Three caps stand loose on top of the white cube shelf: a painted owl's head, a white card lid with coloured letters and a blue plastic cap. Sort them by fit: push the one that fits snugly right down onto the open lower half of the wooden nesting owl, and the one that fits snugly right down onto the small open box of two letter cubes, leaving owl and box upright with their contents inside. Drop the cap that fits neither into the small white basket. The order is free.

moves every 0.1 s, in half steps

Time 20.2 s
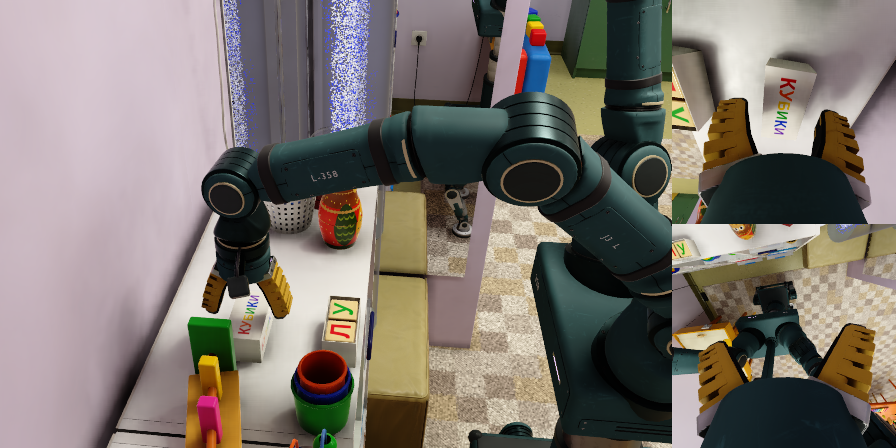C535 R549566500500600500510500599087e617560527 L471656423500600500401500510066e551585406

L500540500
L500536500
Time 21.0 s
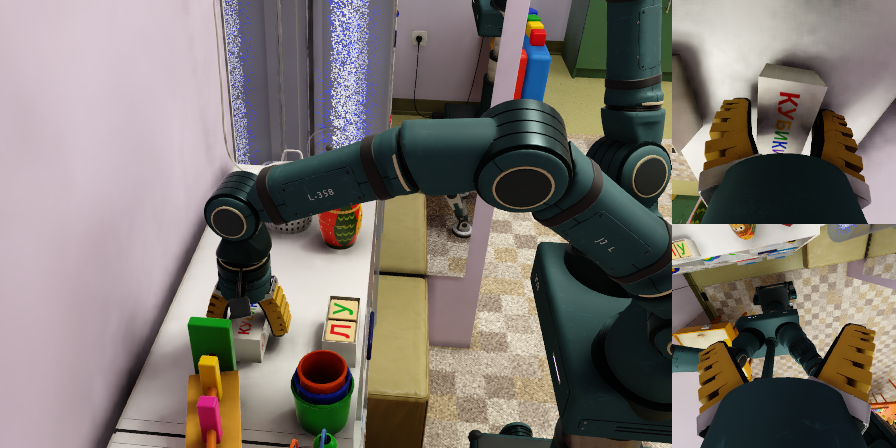C535 R549566500500600500510500599087e617560527 L470663423500600500401500510062e549587407

hold
hold
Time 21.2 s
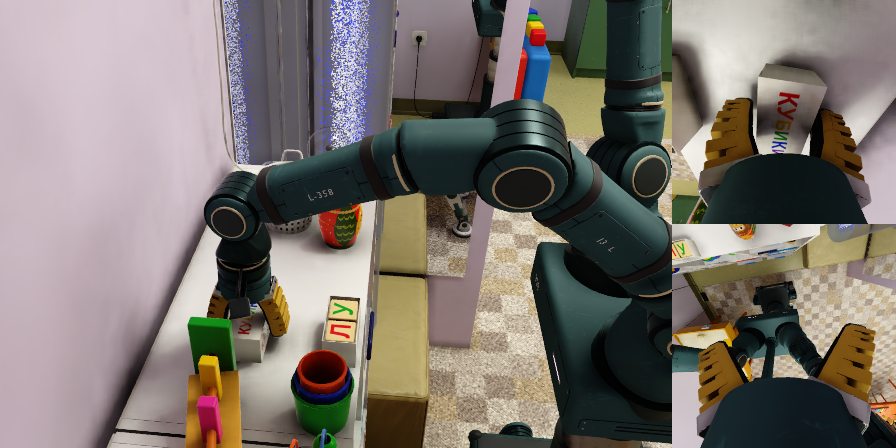C535 R549566500500600500510500599087e617560527 L470663423500600500401500510051e549587407

hold
hold
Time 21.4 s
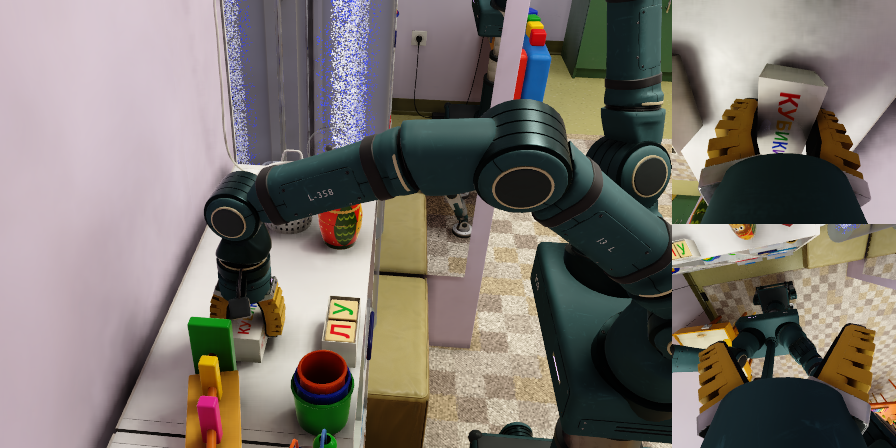C535 R549566500500600500510500599087e617560527 L470663423500600500401500510048e549587407

hold
L500500500500500500493
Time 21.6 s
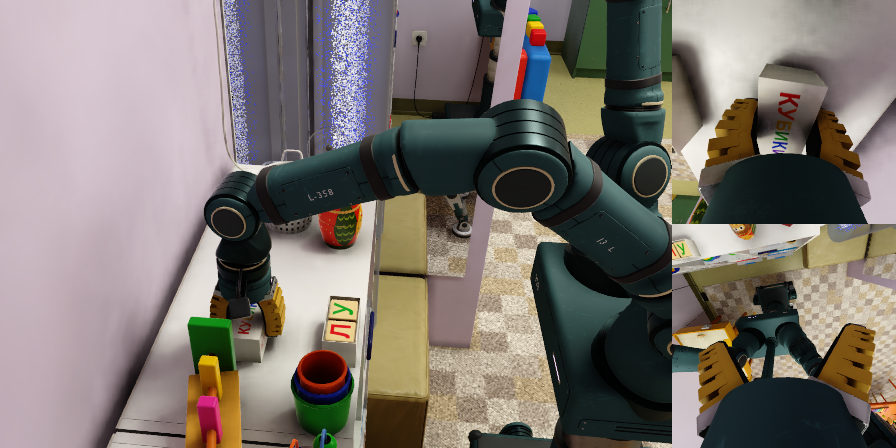C535 R549566500500600500510500599087e617560527 L470663423500600500401500510048e549587407

L500500500500500500504
hold
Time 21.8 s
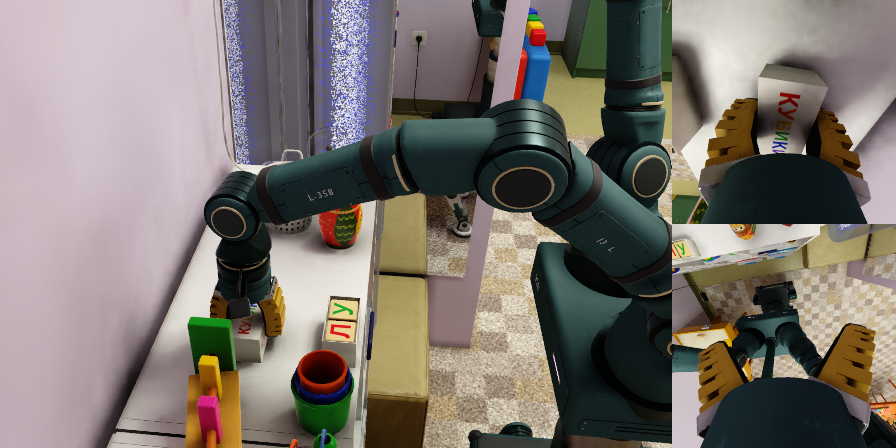C535 R549566500500600500510500599087e617560527 L470663423500600500401500510047e549587407

hold
hold
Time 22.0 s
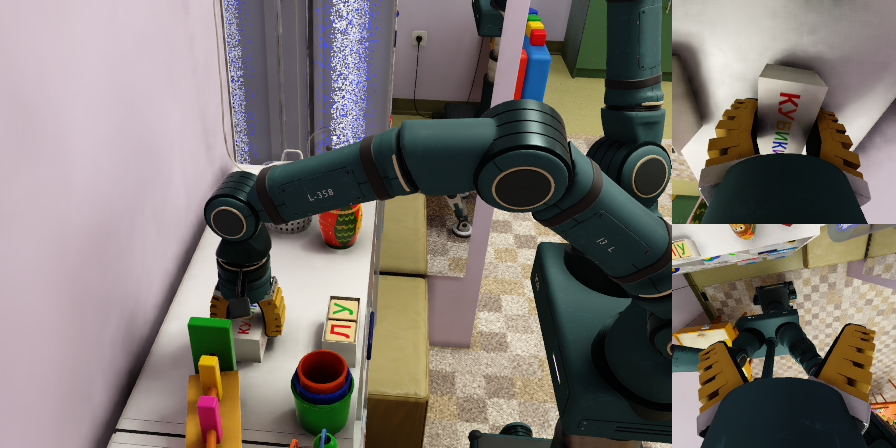C535 R549566500500600500510500599087e617560527 L470663423500600500401500510048e549587407

hold
hold
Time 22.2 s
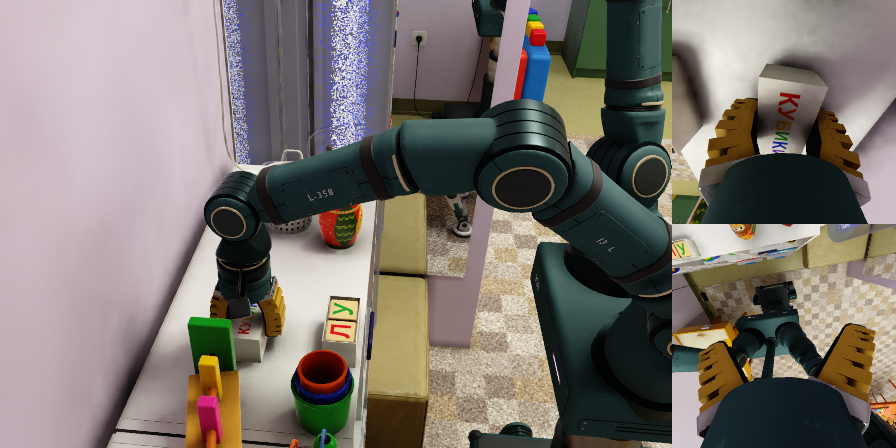C535 R549566500500600500510500599087e617560527 L470663423500600500401500510048e549587407

L503476501
L506452499
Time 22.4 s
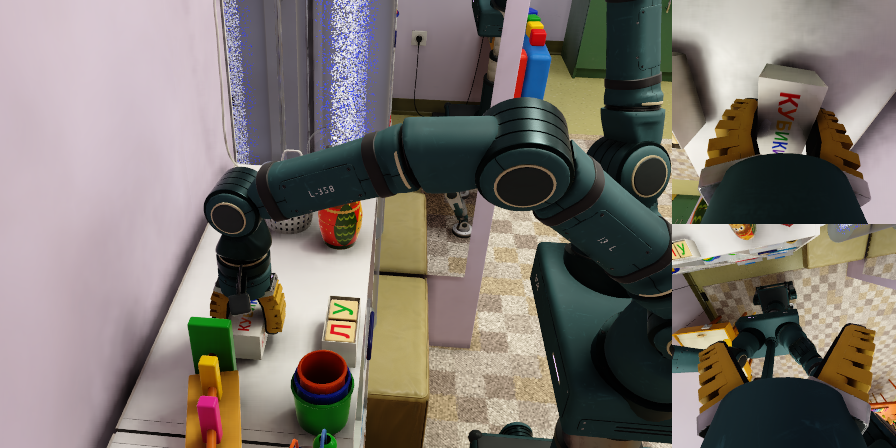C535 R549566500500600500510500599087e617560527 L471660423500600500401500510048e549587407

L525432496501500502500
L550428492502500504500
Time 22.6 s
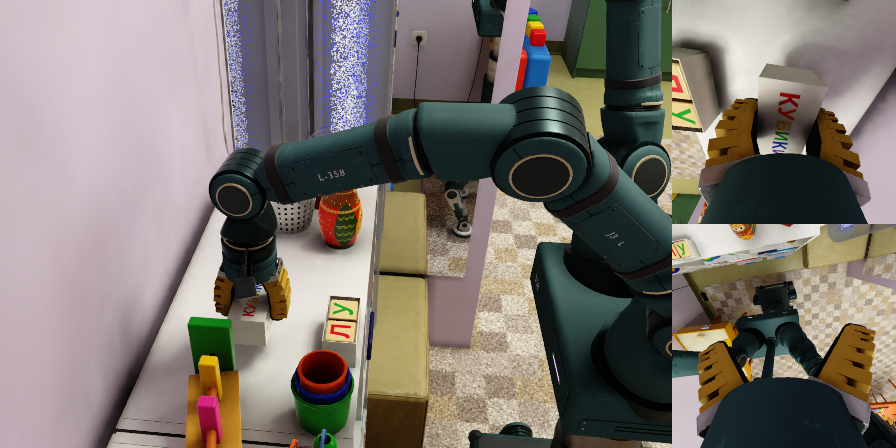C535 R549566500500600500510500599087e617560527 L473655422499600500401499510048e553583406

L578442486504500507500
L595466484506500508500e594436451
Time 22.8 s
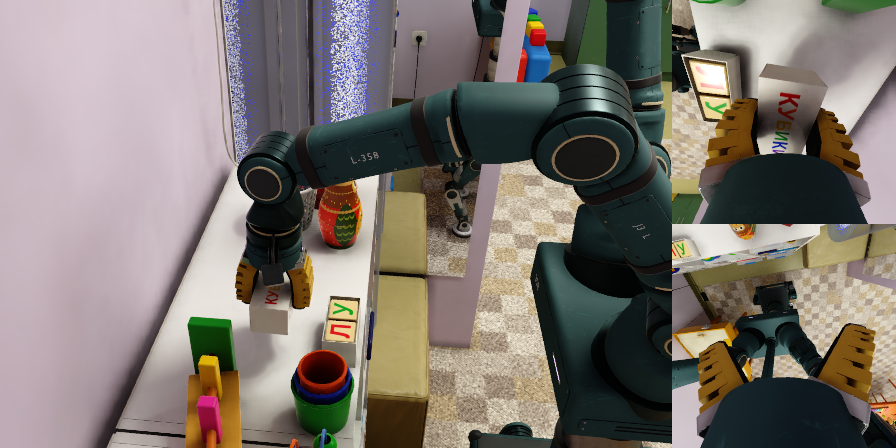C535 R549566500500600500510500599087e617560527 L483647420495600502401495510048e561576402

L603484482506500508500
L595494484505500506500
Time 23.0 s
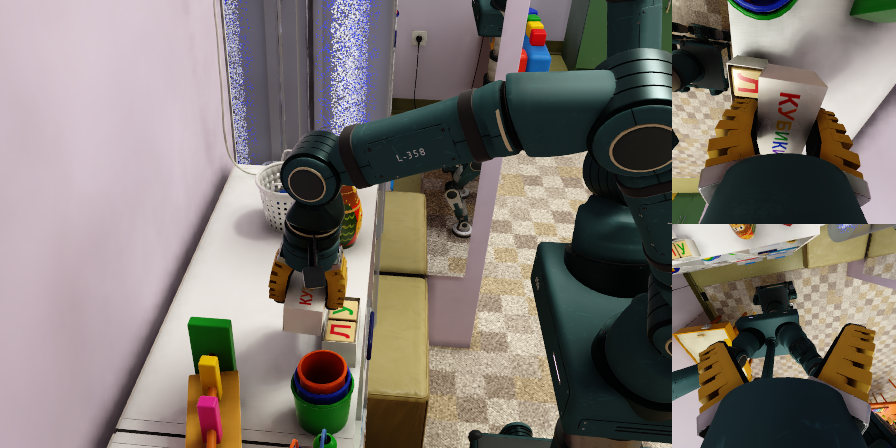C535 R549566500500600500510500599087e617560527 L494646418492600504401492510048e572570397

L578498489505500504500
L554500492502500504500
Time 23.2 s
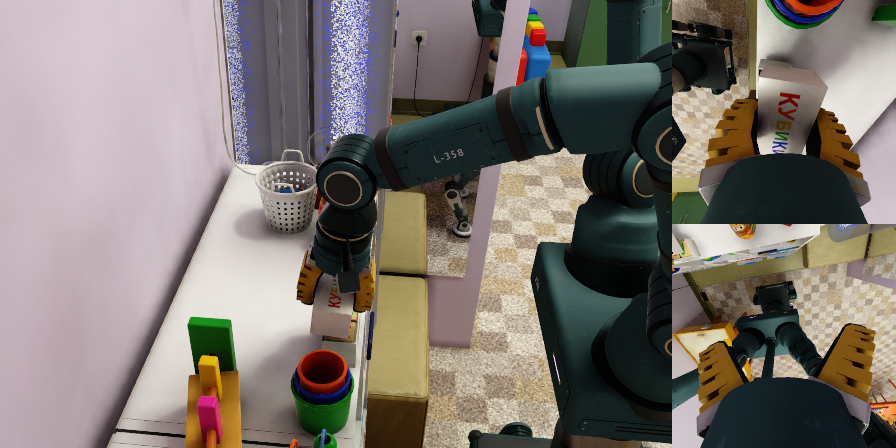C535 R549566500500600500510500599087e617560527 L502646417490599506401490510048e580566393

L527502495501500502500
hold
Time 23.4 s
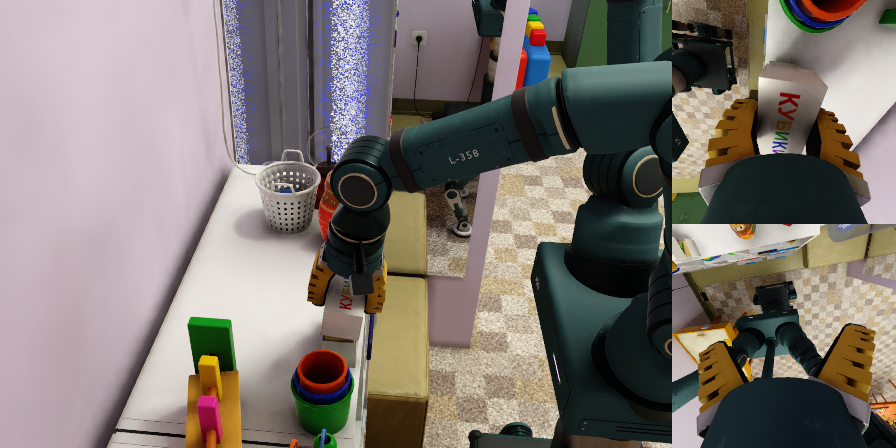C535 R549566500500600500510500599087e617560527 L504646417489599506401489510048e584565392

L499500498
hold
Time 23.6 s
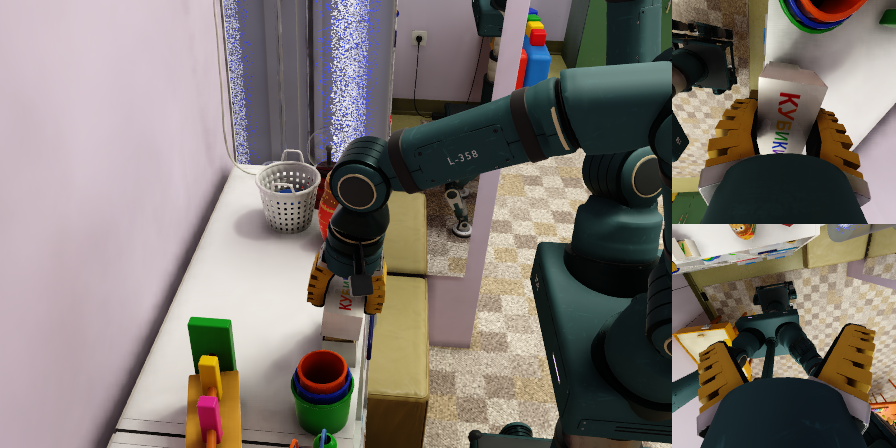C535 R549566500500600500510500599087e617560527 L504646417490599506401489510048e584565392

hold
L500500500
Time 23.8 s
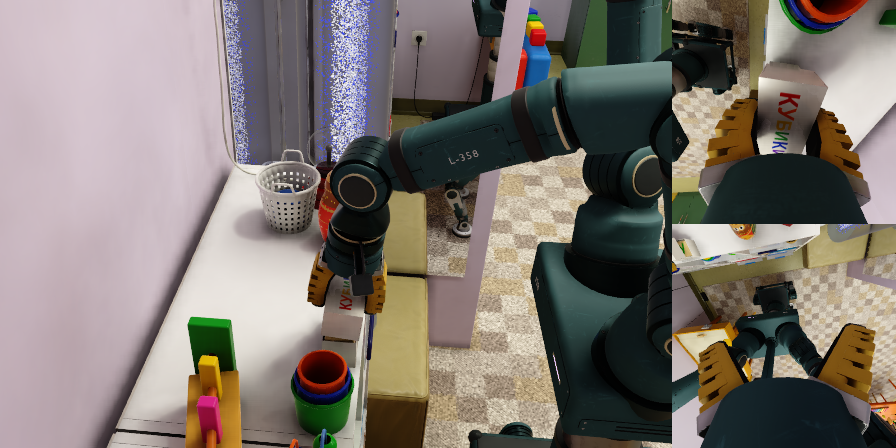C535 R549566500500600500510500599087e617560527 L504646417490599506401489510048e584565392

L499506503
L500514509
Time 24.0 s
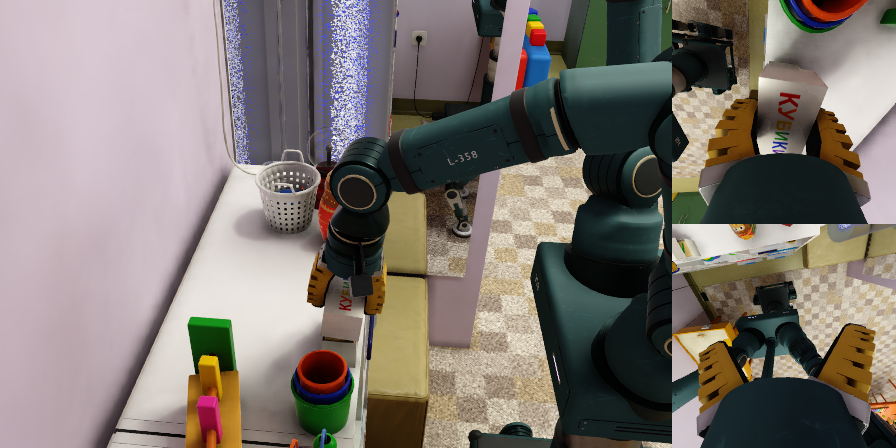C535 R549566500500600500510500599087e617560527 L504647417490599506401489510048e583565392

L501518511
L501518511
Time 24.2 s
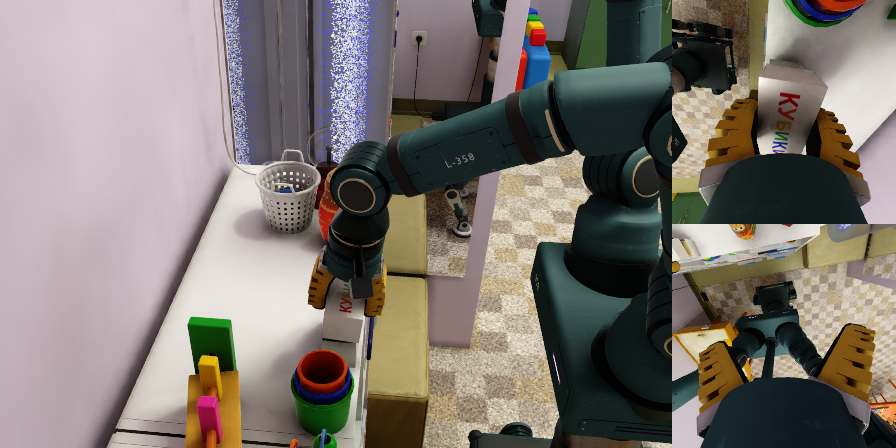C535 R549566500500600500510500599087e617560527 L504649418490599506401489510048e583565392

L502516508
L500514504
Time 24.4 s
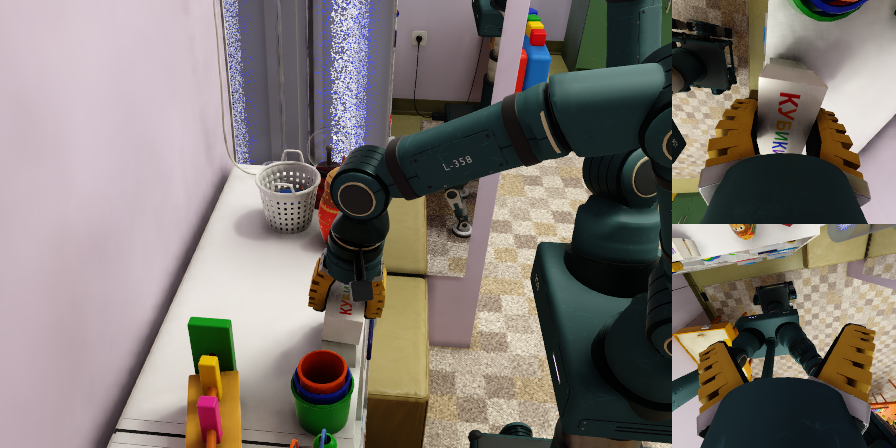C535 R549566500500600500510500599087e617560527 L504650419490599506401489510048e582566393

L499510503
L496506505
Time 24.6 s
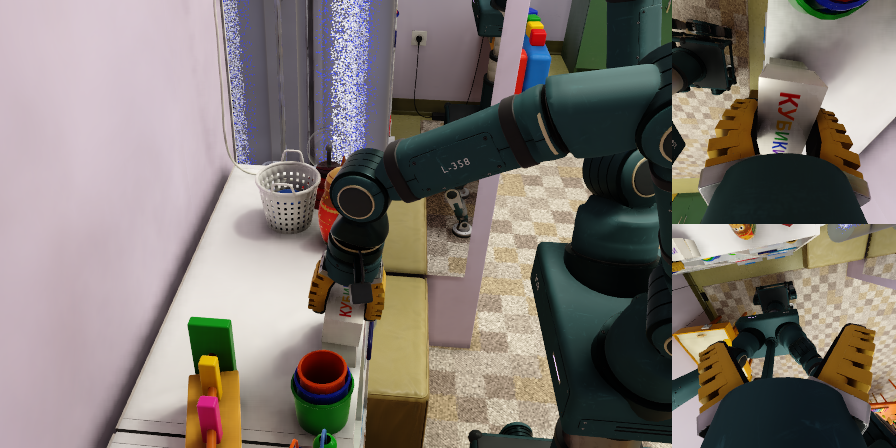C535 R549566500500600500510500599087e617560527 L504652419490599506401489510048e581566393

L492504506498500496500
L493504508494500489500
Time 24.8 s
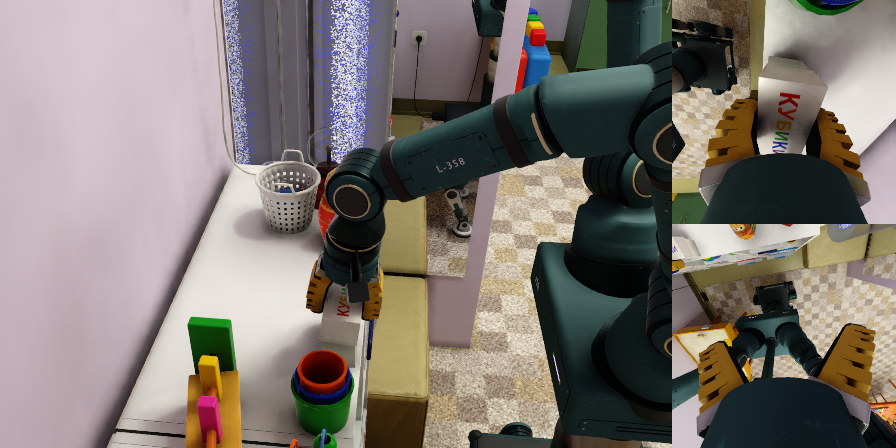C535 R549566500500600500510500599087e617560527 L503652420492600505401491510048e580566394

L494508505491500487500
L496514505492500489500
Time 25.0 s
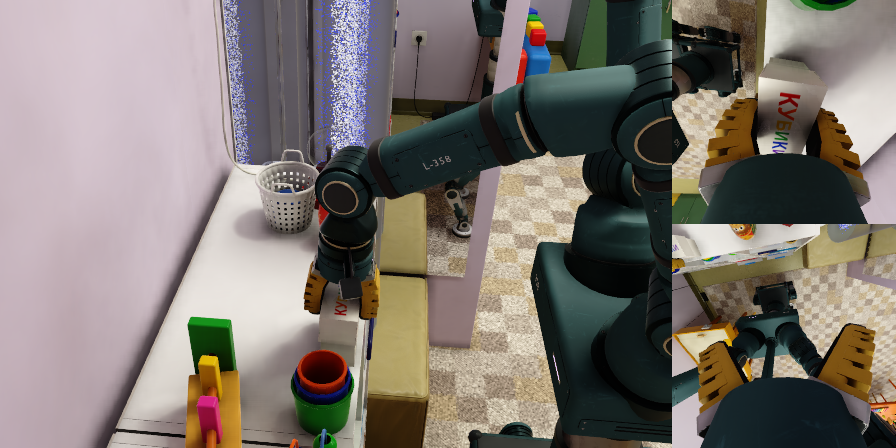C535 R549566500500600500510500599087e617560527 L502653421497600501401497511048e577567395

L496514502495500491500
hold
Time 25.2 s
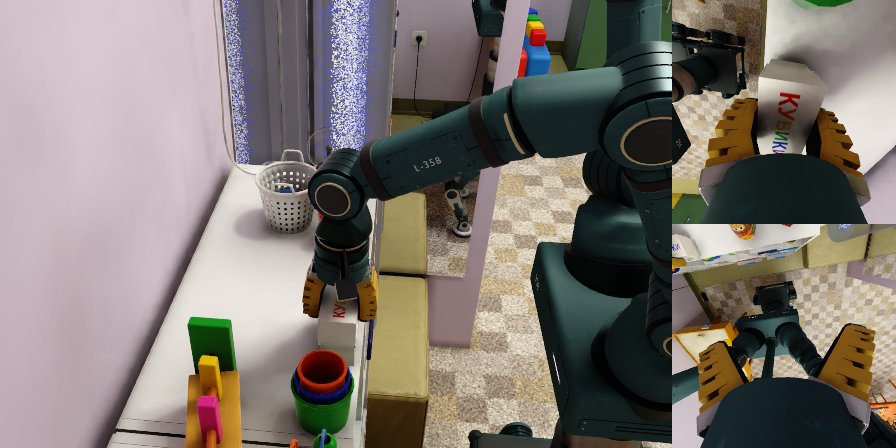C535 R549566500500600500510500599087e617560527 L502654421500600500401500511048e575568397

hold
hold
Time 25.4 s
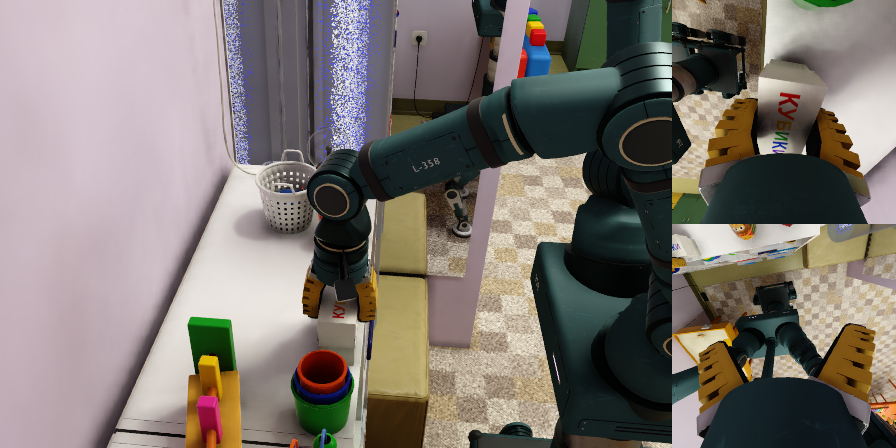C535 R549566500500600500510500599087e617560527 L502654421500600500401500511048e574568397

L500518500500500500490
L500536500
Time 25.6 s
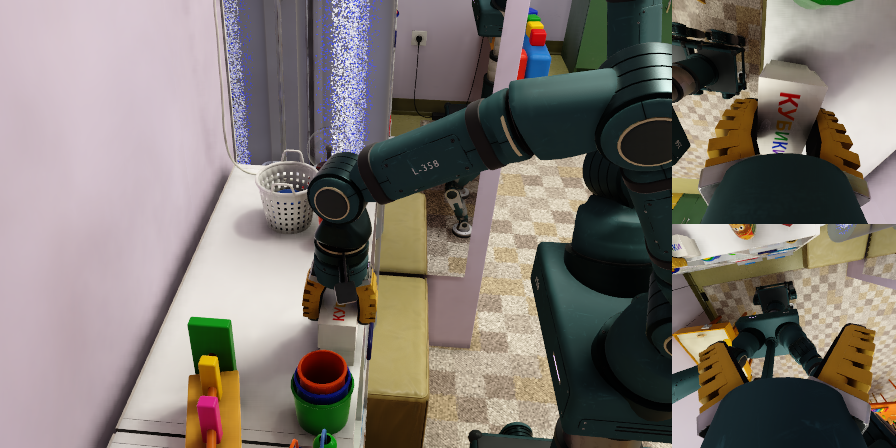C535 R549566500500600500510500599087e617560527 L502657421500600500401500511048e574569397

L500540500
L500532500
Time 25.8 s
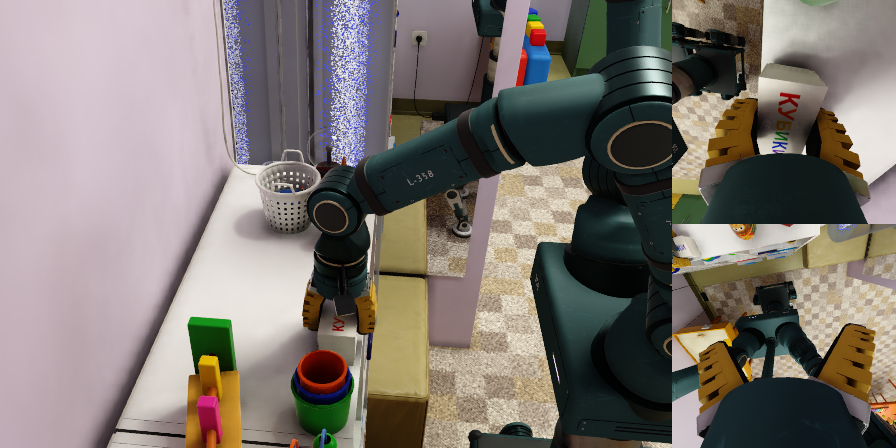C535 R549566500500600500510500599087e617560527 L502661421500600500401500510047e572569398

L500524500
L500520500
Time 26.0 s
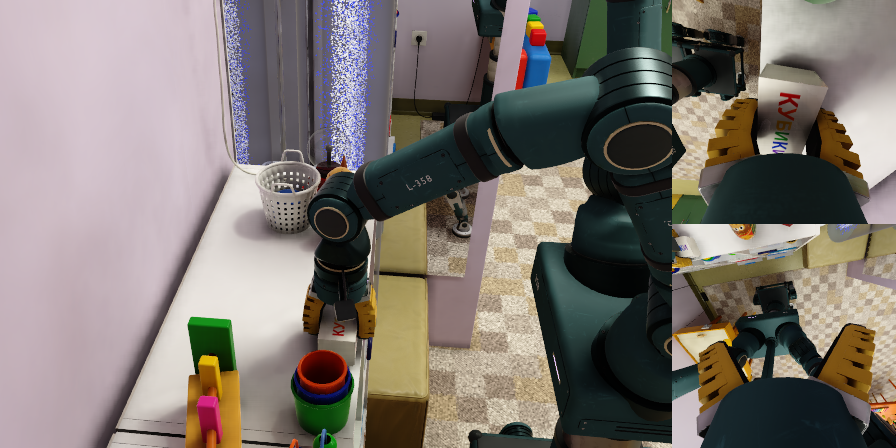C535 R549566500500600500510500599087e617560527 L502662421500600500401500511047e571570398

L500526500
L500532500
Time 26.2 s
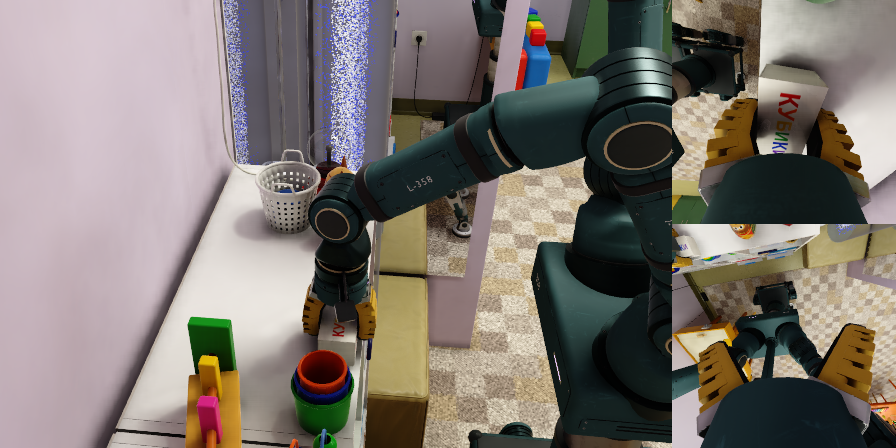C535 R550566500500600500510500599087e617560527 L502663421499600500401499510048e571570398

L500530500500500500490
hold
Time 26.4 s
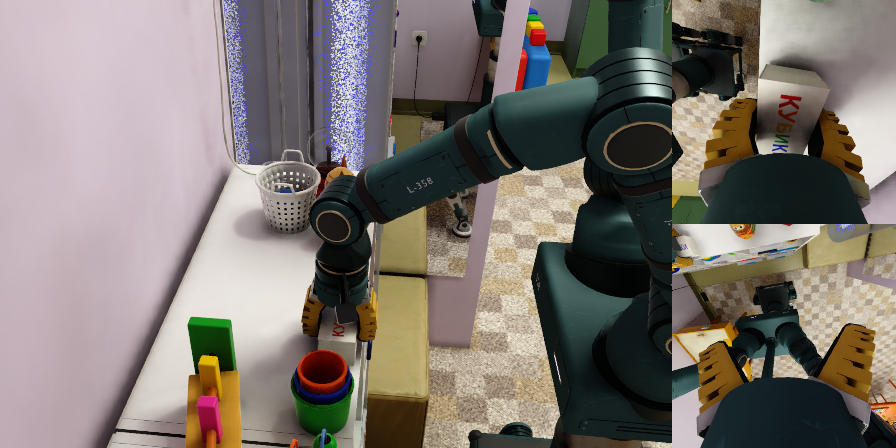C535 R550566500500600500510500599087e617560527 L502663421498600500401498510049e570570398

hold
L500524500
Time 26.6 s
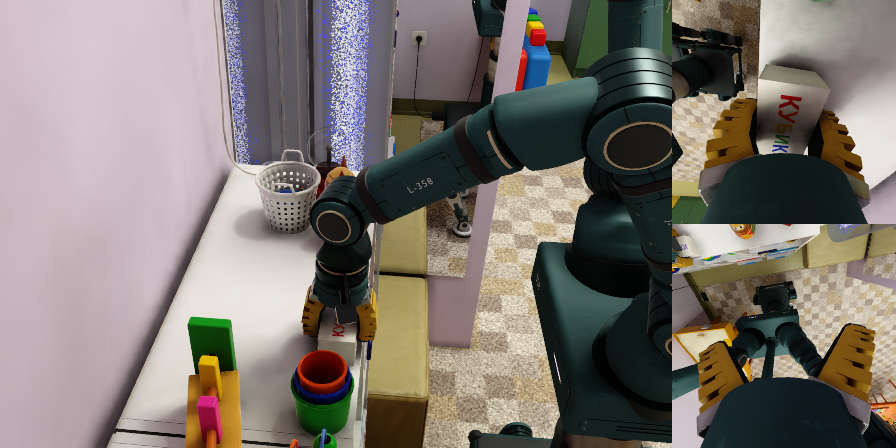C535 R550566500500600500510500599087e617560527 L502664421498600500401498510048e571570398

hold
hold
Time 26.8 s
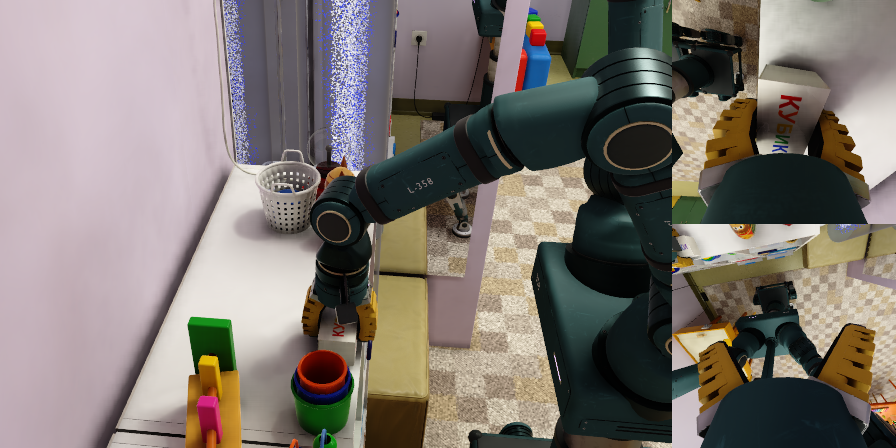C535 R550566500500600500510500599087e617560527 L502664421498600500401498510048e571570398

hold
L500508500
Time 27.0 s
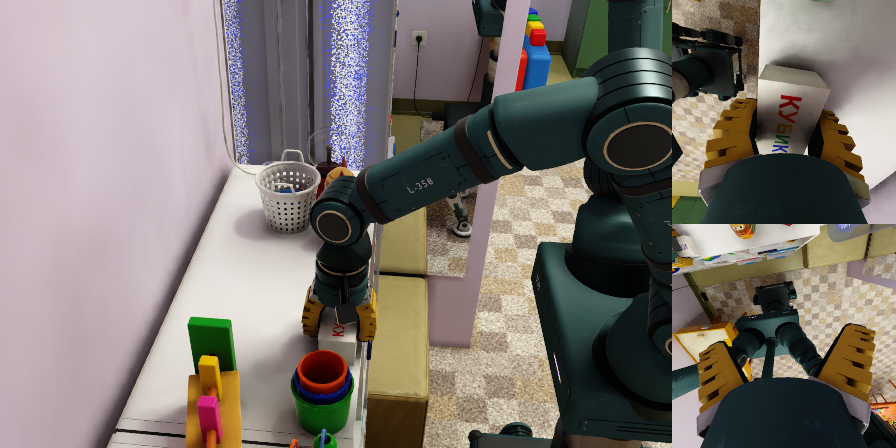C535 R550566500500600500510500599087e617560527 L502663421498600500401498510048e571570398

L500492500
L500482500
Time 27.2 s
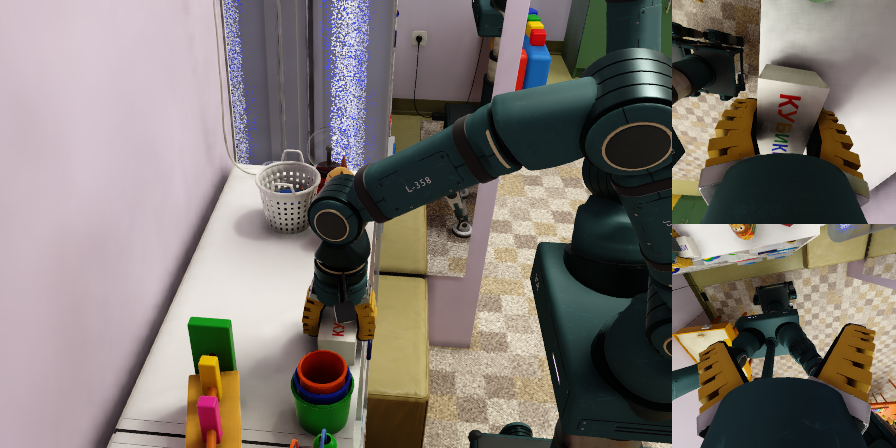C535 R549566500500600500510500599087e617560527 L502663421500600500401500510048e571570398

L502470499500500500500
L503476501
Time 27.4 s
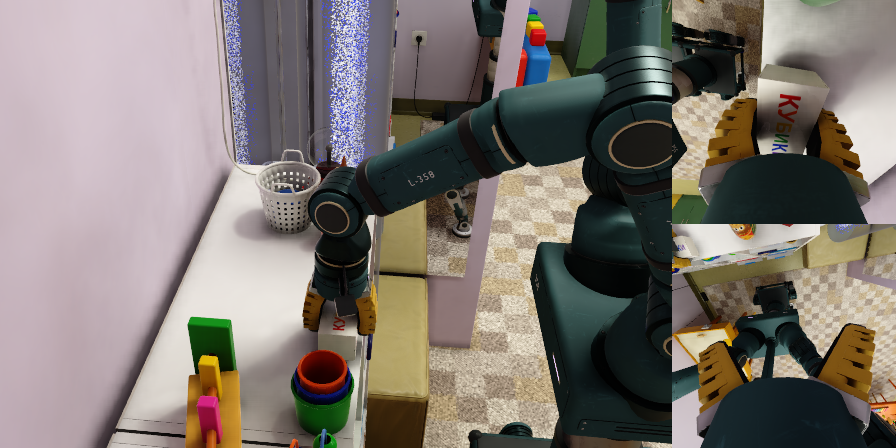C535 R549566500500600500510500599087e617560527 L502659421499600500401499510048e572569398

hold
hold
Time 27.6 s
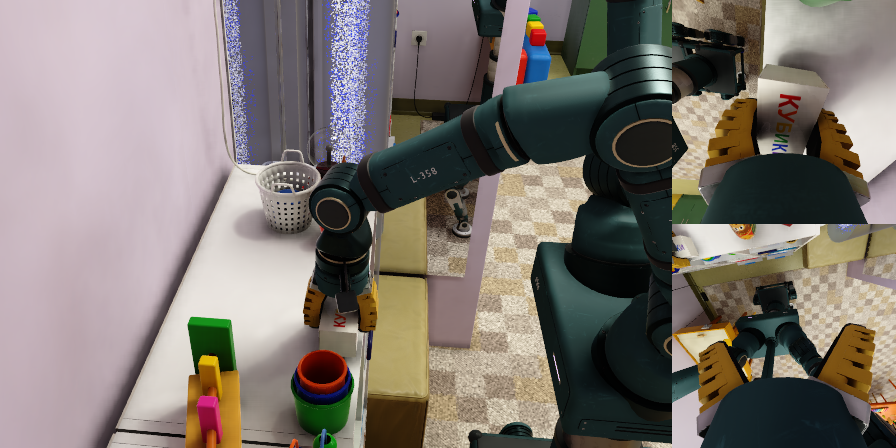C535 R549566500500600500510500599087e617560527 L503659421499600500401499510047e573569397

hold
hold
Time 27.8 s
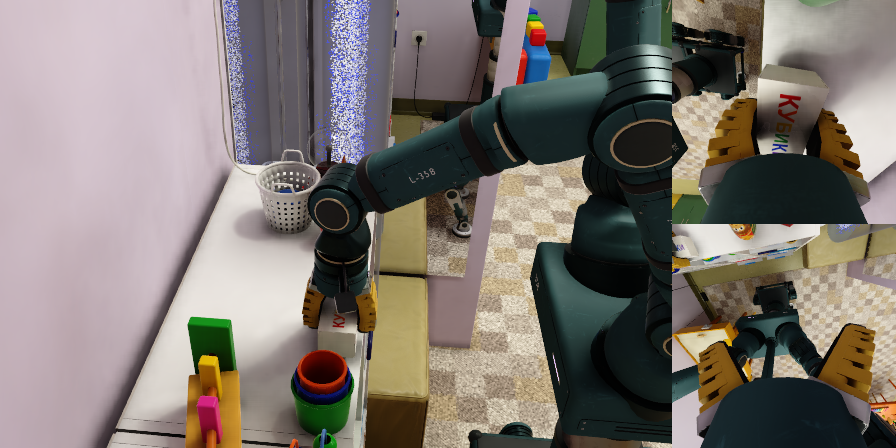C535 R549566500500600500510500599087e617560527 L502659421500600500401500510047e573569398

L500508500
L500516500
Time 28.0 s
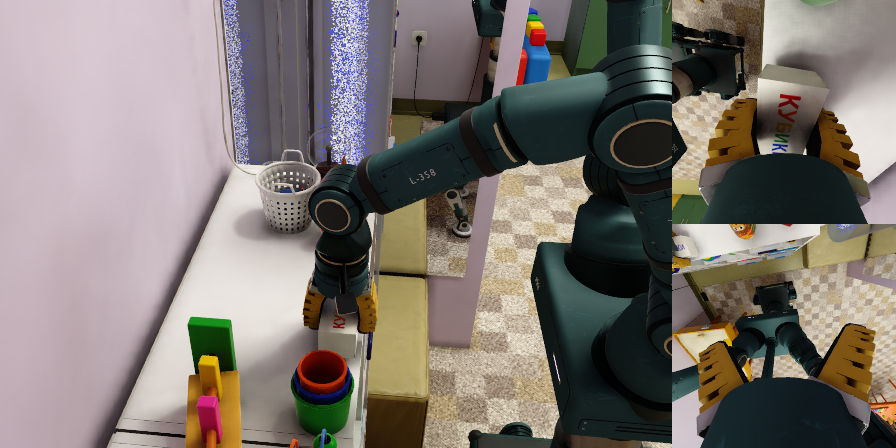C535 R549566500500600500510500599087e617560527 L502660421499600500401499510047e572569398

L500520500
L500518500
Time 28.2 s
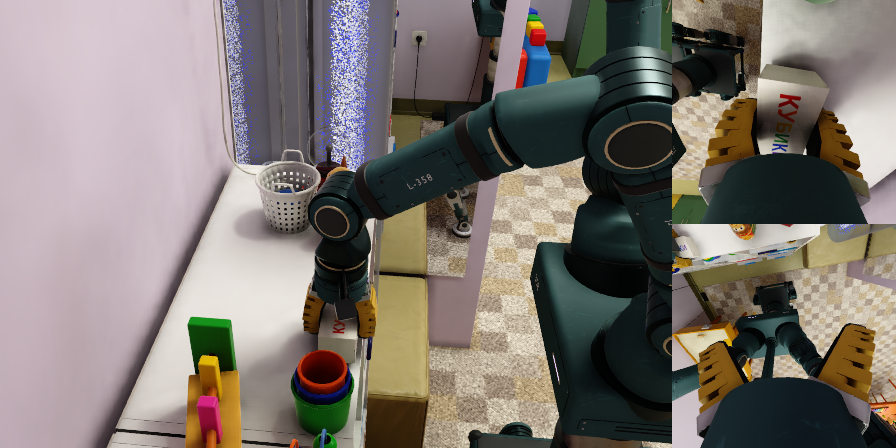C535 R549566500500600500510500599087e617560527 L502662421500600500401500510047e571570398

L500512500
hold
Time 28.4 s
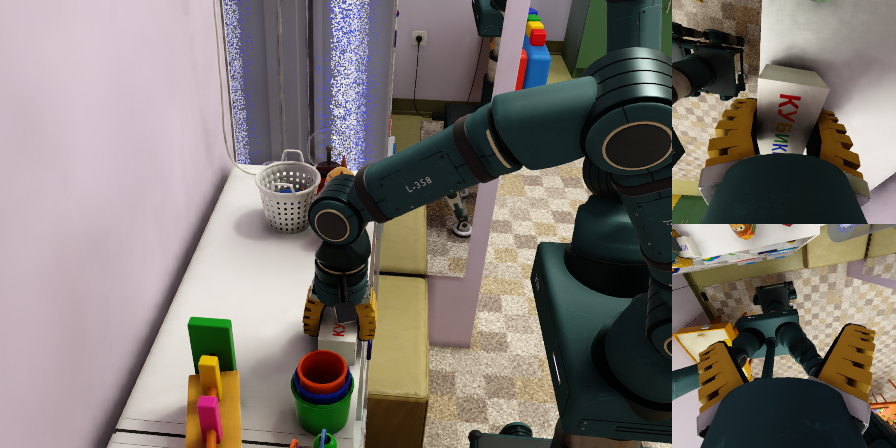C535 R549566500500600500510500599087e617560527 L502663421499600500401499510047e571570398

hold
L500502500500500500530
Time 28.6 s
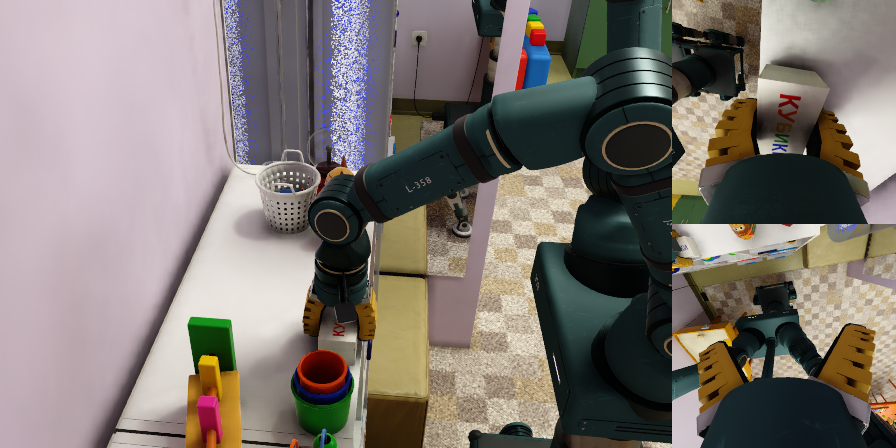C535 R549566500500600500510500599087e617560527 L502663421500600500401500510047e571570398

hold
hold
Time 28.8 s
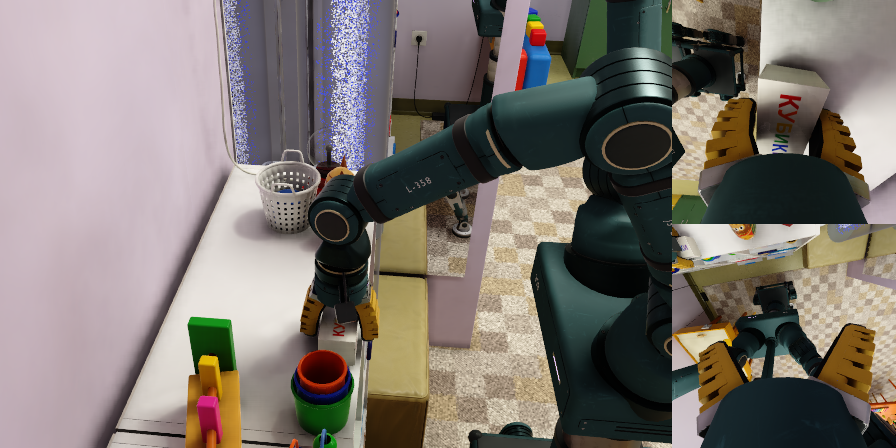C535 R549566500500600500510500599087e617560527 L502663421500600500401500510056e571570398

hold
hold
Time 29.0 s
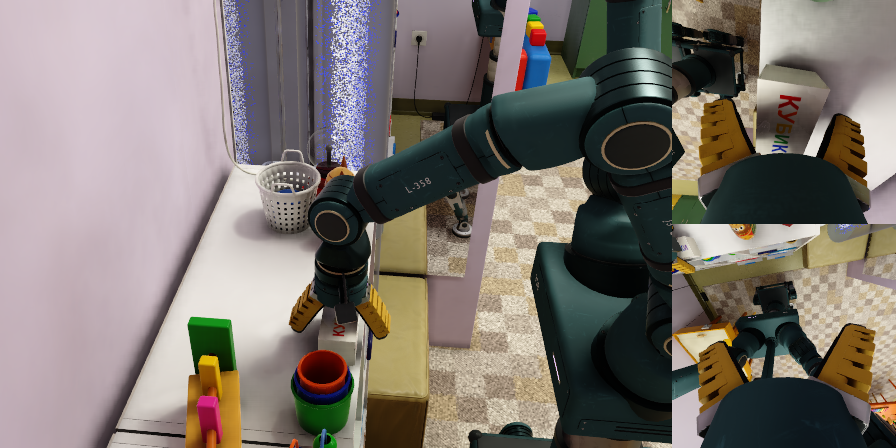C535 R549566500500600500510500599087e617560527 L502663421500600500401500510079e571570398

hold
hold
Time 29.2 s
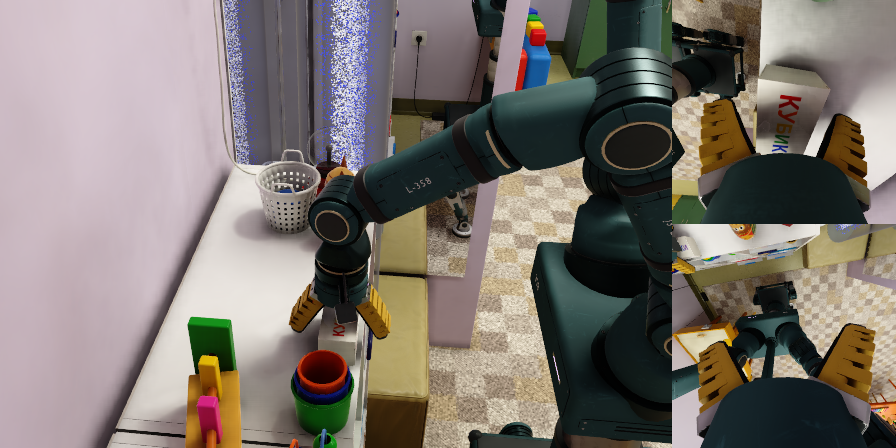C535 R549566500500600500510500599087e617560527 L502663421500600500401500510080e571570398

hold
L500478500
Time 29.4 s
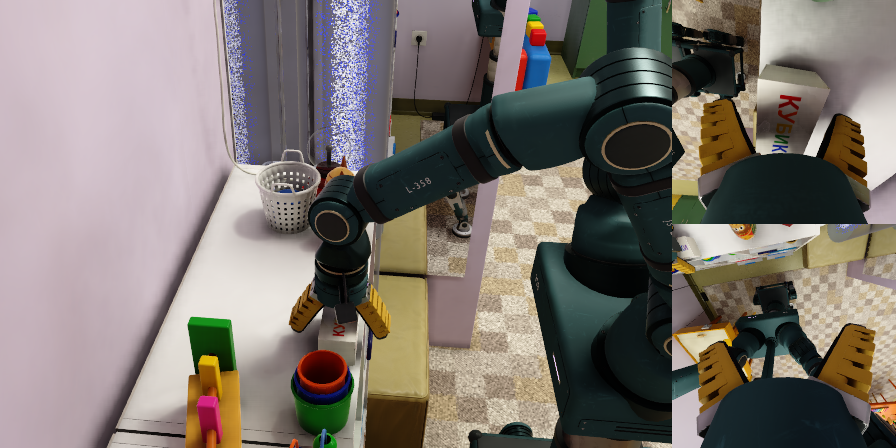C535 R549566500500600500510500599087e617560527 L502663421500600500401500510080e571570398

L502450499
L509422500
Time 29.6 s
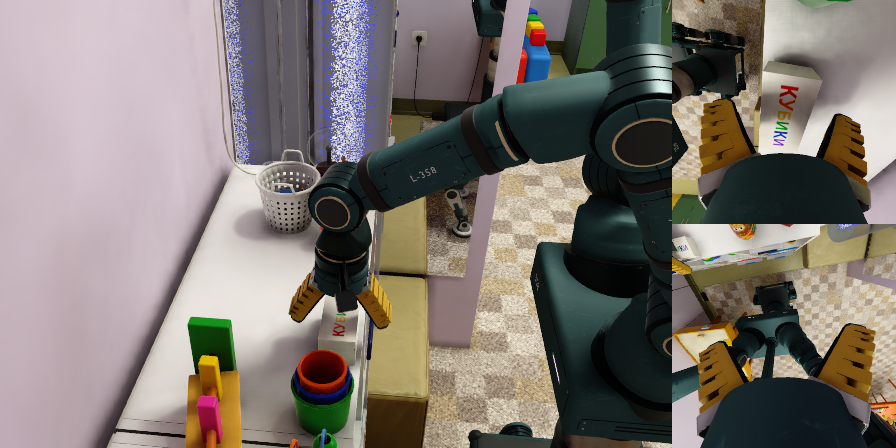C535 R549566500500600500510500599087e617560527 L503657421499600500401499510080e573569397

L515406499
L520396499
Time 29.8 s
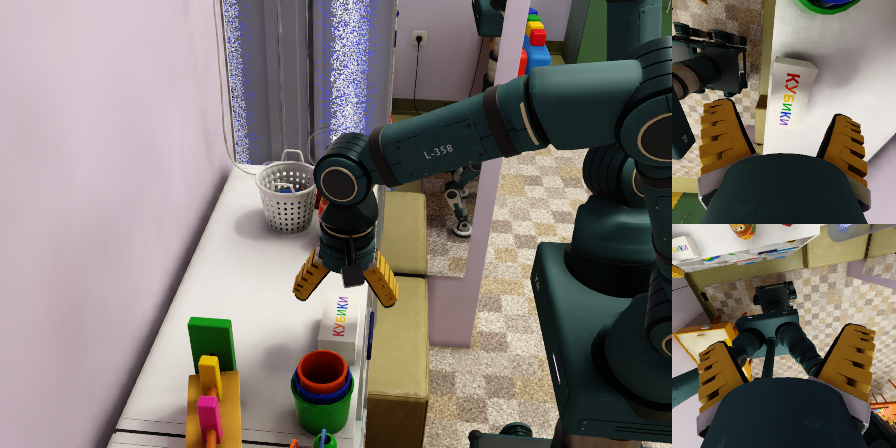C535 R549566500500600500510500599087e617560527 L504649421499600500401499510080e578567396

L521394498
L528396497
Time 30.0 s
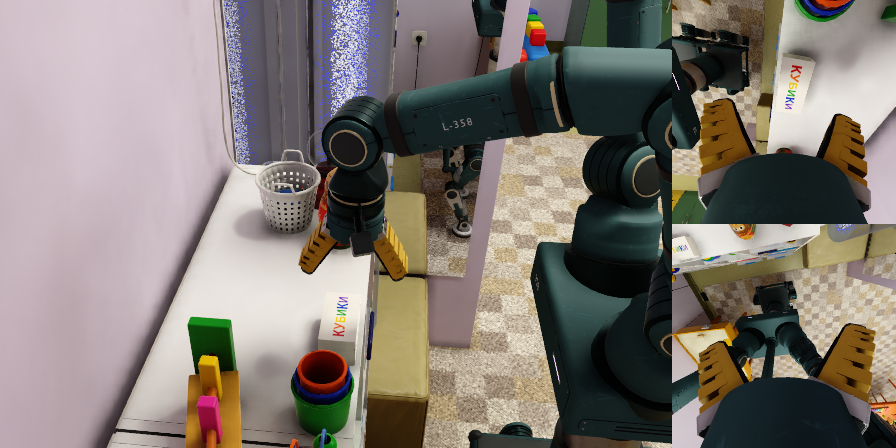C535 R549566500500600500510500599087e617560527 L507634420499600500401499510080e584564394

L538404496
L557420493
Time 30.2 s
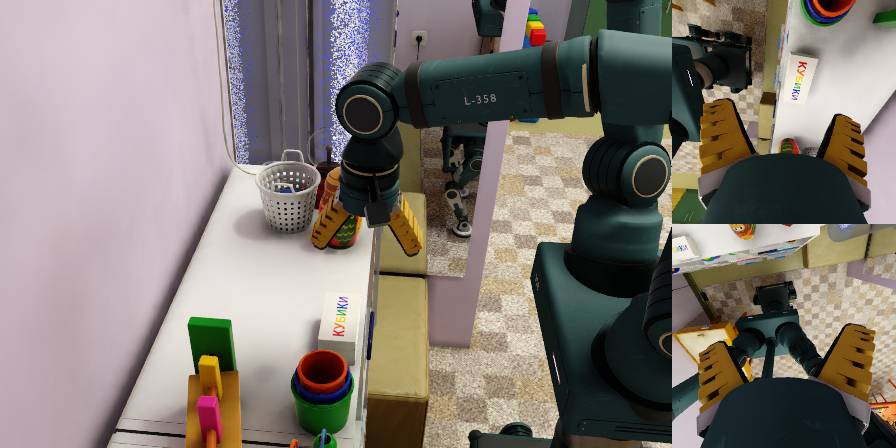C535 R549566500500600500510500599087e617560527 L510627420499600500401499510080e589563393

L573442493
L567470494
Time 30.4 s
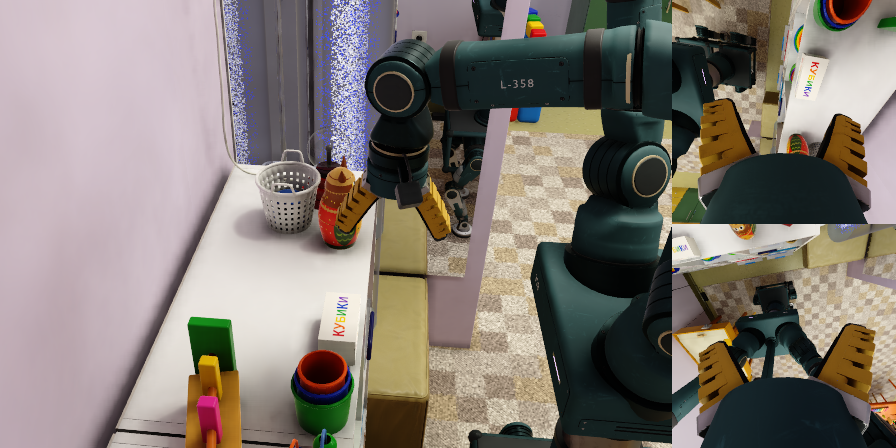C535 R549566500500600500510500599087e617560527 L520619419499600500401499511080e597561389

L550490496
L526500498
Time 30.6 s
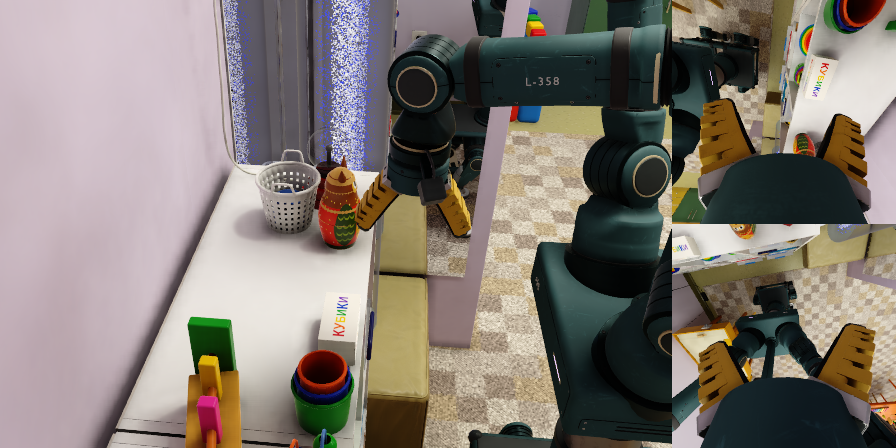C535 R549566500500600500510500599087e617560527 L524619419499600500401499510080e602561387

hold
hold
